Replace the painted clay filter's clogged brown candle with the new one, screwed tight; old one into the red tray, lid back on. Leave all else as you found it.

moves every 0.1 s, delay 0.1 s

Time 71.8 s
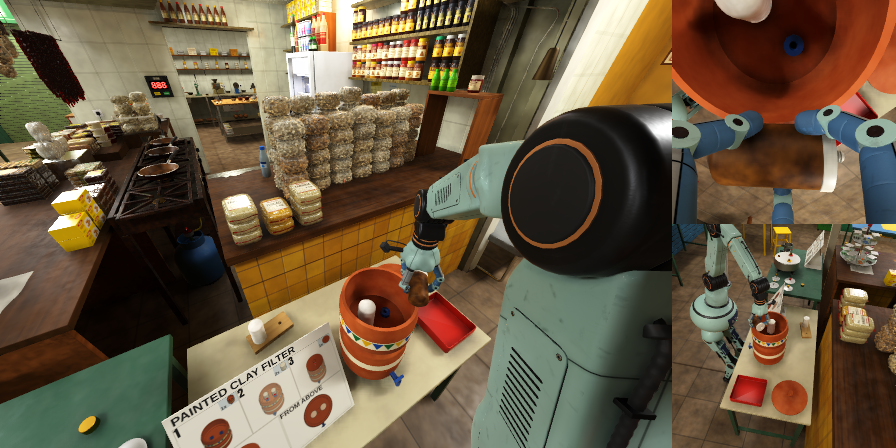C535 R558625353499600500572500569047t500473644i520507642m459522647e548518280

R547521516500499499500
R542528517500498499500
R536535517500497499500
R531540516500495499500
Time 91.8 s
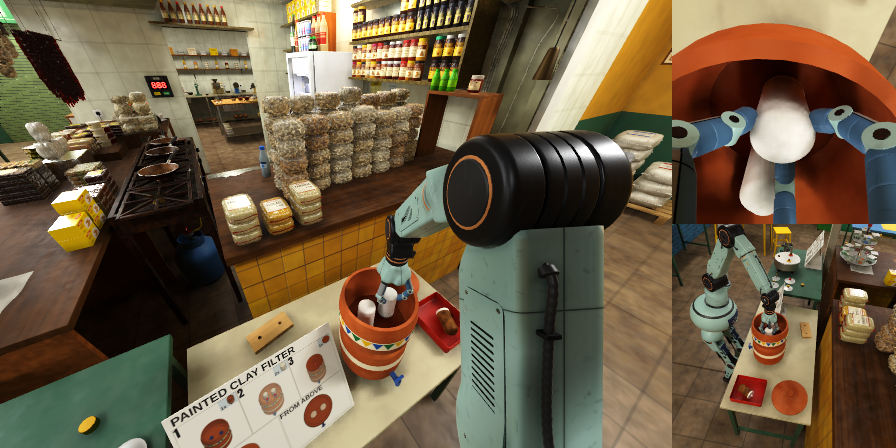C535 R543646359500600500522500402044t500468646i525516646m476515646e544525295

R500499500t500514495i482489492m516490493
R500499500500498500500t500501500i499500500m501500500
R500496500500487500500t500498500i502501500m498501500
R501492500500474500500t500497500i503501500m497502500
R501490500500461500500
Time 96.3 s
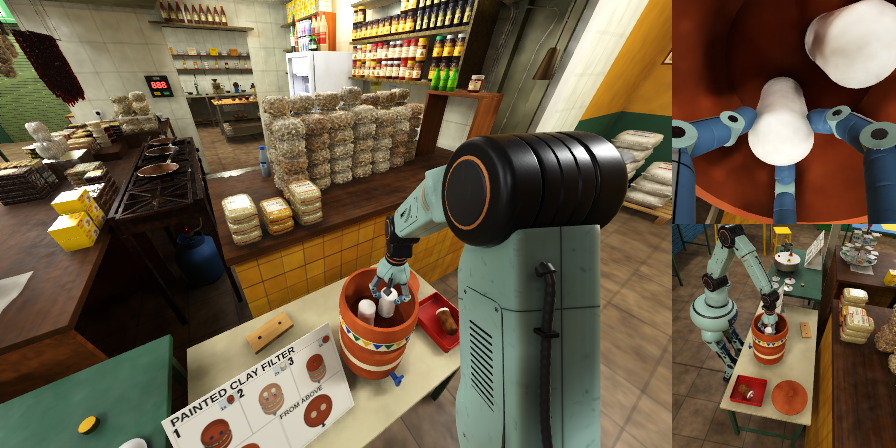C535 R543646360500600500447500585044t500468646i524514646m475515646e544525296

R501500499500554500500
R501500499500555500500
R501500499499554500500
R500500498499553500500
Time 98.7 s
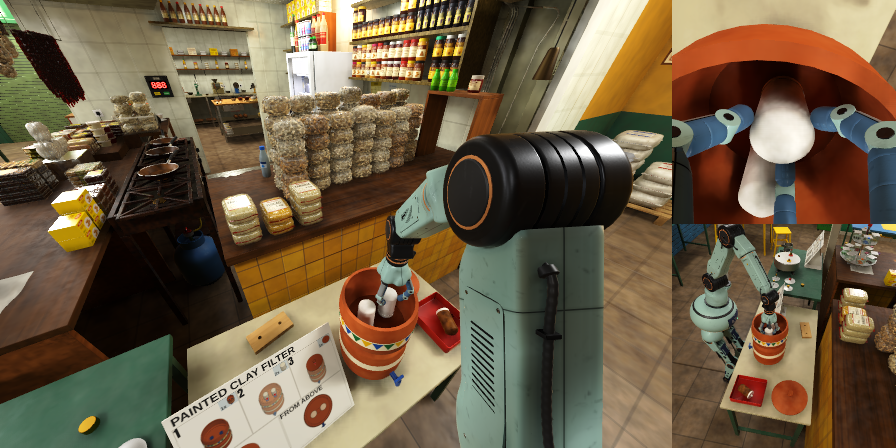C535 R543646359500600500526500404050t500465646i528517646m473517646e544525295

R500491500500462500500
R501492501500451500500i500499500
R501496501499447500500i503501500m497501500
R500499501499446500500t500499500
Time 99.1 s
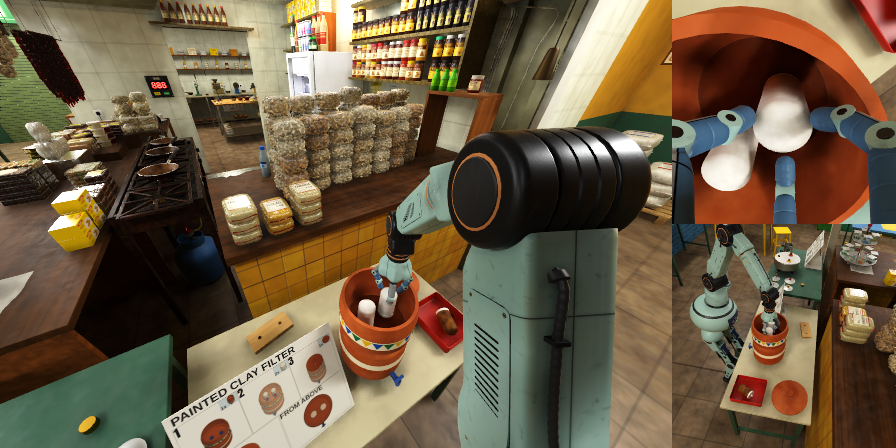C535 R544642359500600500578500437049t500466646i527516646m473517646e544524293

R500500501500447500500m497501500
R500500500500447501500i502501500
R500500500500446501500
R500500501500446500500
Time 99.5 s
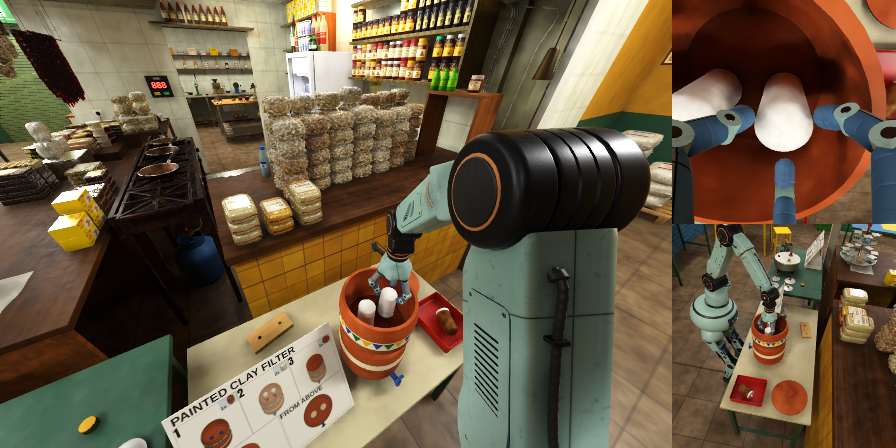C535 R544642359500600500599500514054t500465646i530518646m470518646e544524293

R500500501500447500500t500499500
R499500500500447500500
R500500500500447500500
R500500500499446500500
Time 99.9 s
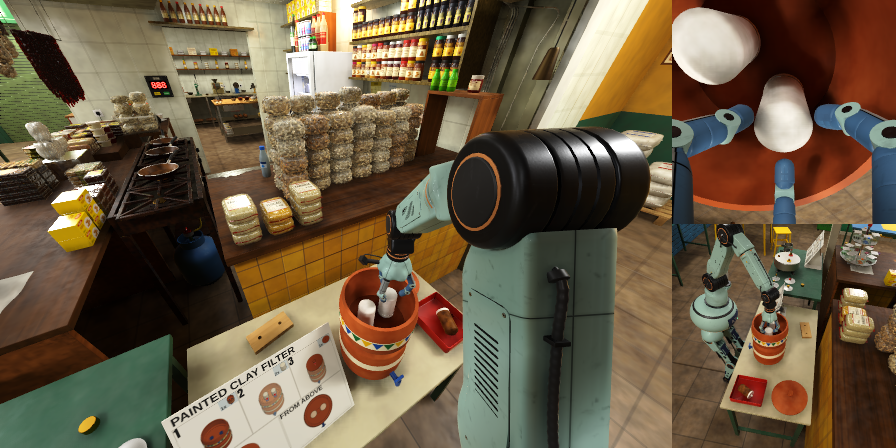C535 R543642360500600500558500582055t500464646i531518646m470518646e544524293

R499500501499447500500
R499500501500446500500
R499500500500446501500
R499500499500447501500
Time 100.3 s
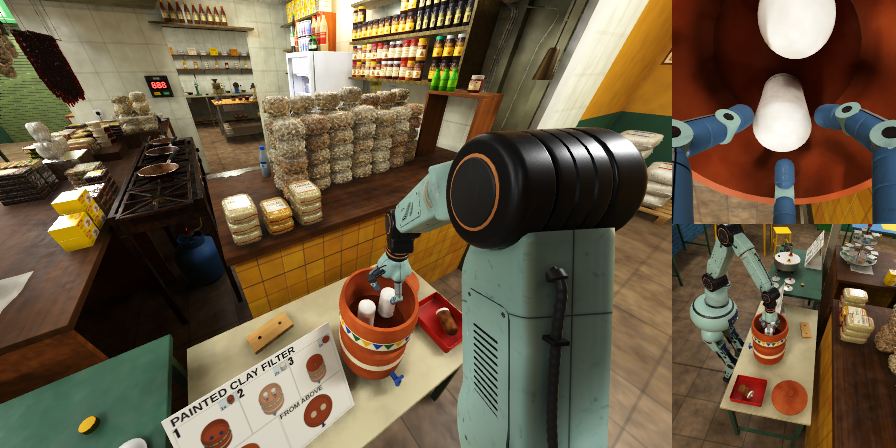C535 R543642360500600500479500598056t500464646i531518646m470518646e544524293

R500501499500447500500
R500500500500447500500
R499500500500447500500
R500500499500447500500
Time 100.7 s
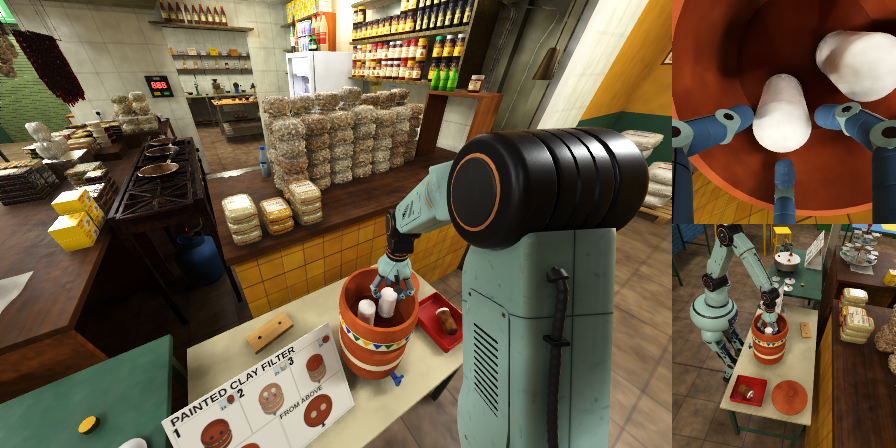C535 R543642360500600500415500552056t500464646i531518646m470518646e544524293

R500503499500446500500
R500505499500448500500
R500507499500457500500
R500508500500468500500t500503500i496498500m503497500
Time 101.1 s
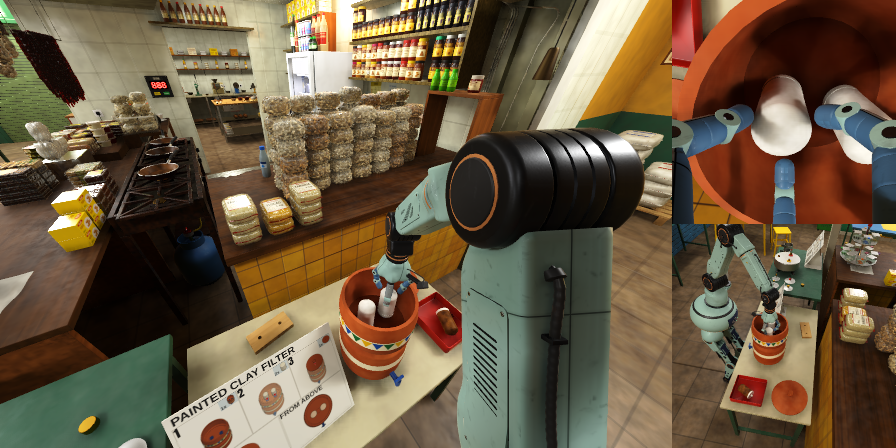C535 R543644359500600500403500476056t500464646i531518646m470518646e544524294

R500506500500483500500
R500504500t500504500i496498500m503498500
Rt500498500i497498500m504498500
Ri497498500
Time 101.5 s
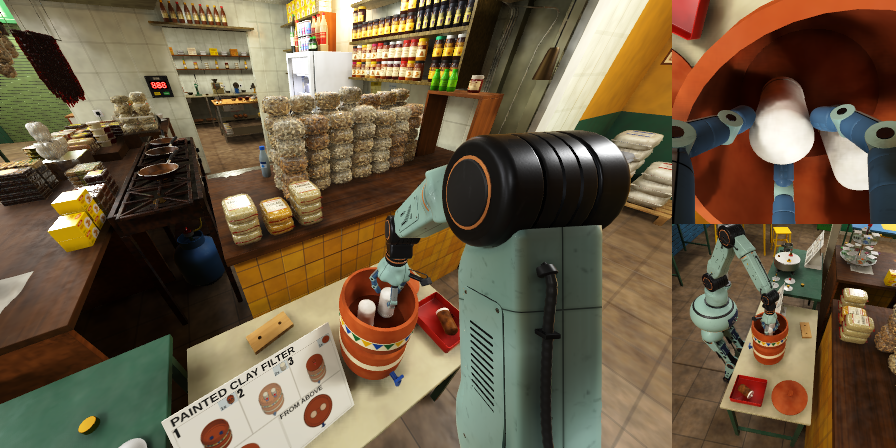C535 R543646359500600500411500455049t500466646i527516646m472516646e544525295

Rt500499500i501500500m500501500
Rt500511498i488493496m512493496
R500500500500502500500t500522493i476486488m524486488
R500500500500512500500t500528489i468482481m532482481
R500500500500525500500m531482481
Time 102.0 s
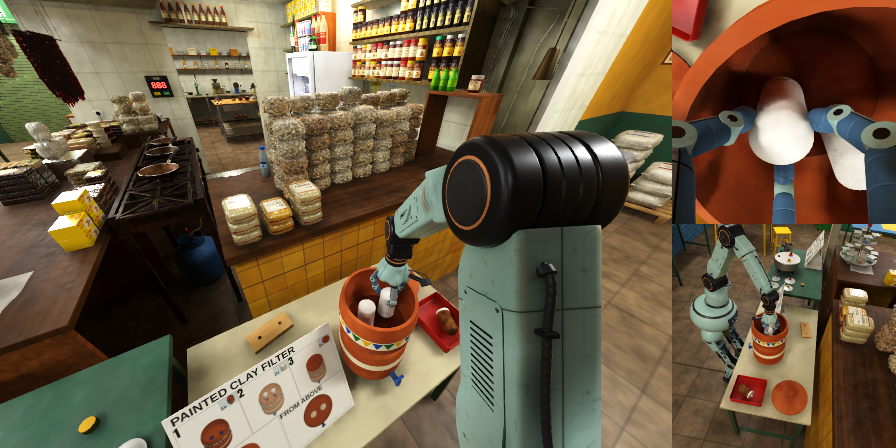C535 R543646359500600500409500459045t500467646i525514646m475515646e544525295

R500500500500539500500
R500500500500548500500
R500500500500553500500t500525489
R500500500500553500500
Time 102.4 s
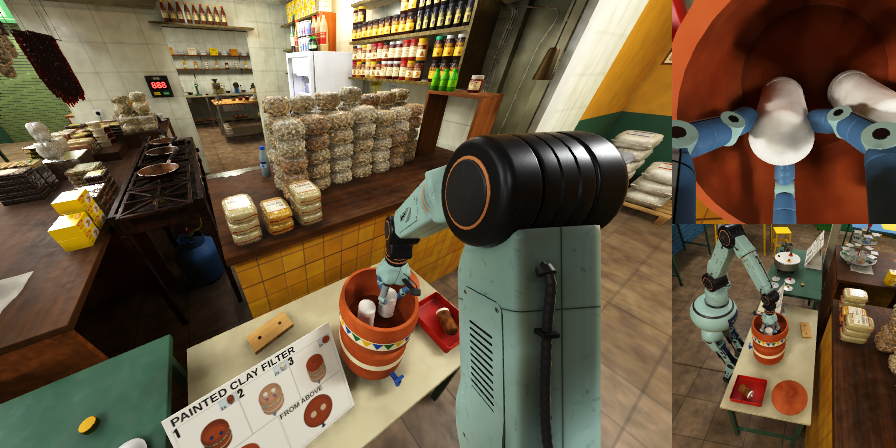C535 R543646359500600500402500520044t500468646i525515646m475515646e544525295

R500500500500554500500
R501500500500554500500
R501500500500553500500
R500500500500553500500
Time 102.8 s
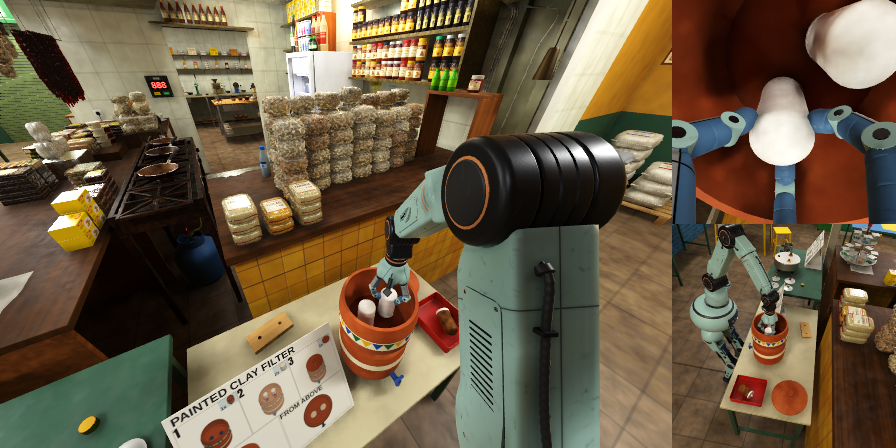C535 R543646360500600500448500585044t500468645i525515645m475515646e544526296

R500500499500553500500
R501500499500553500500
R501500499500554500500
R500500499500554500500
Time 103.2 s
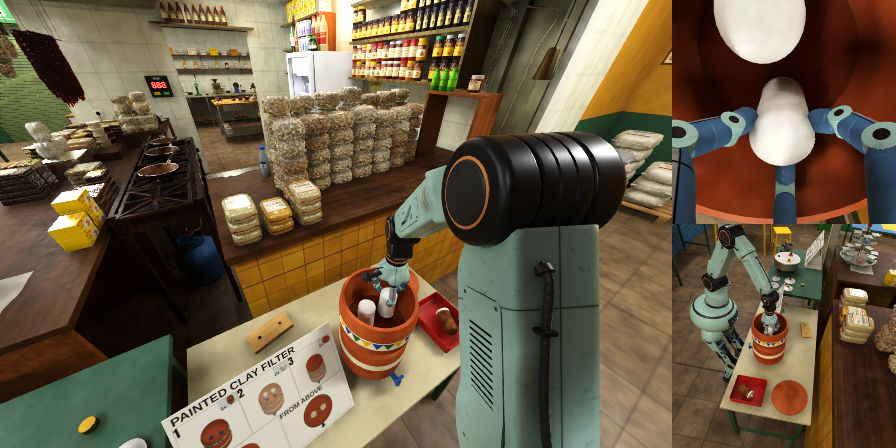C535 R543647360500600500526500596044t500468645i525515645m475516646e544526296

R500500499500554500500
R500500499500553500500
R500500499500554500500
R500500498500554500500
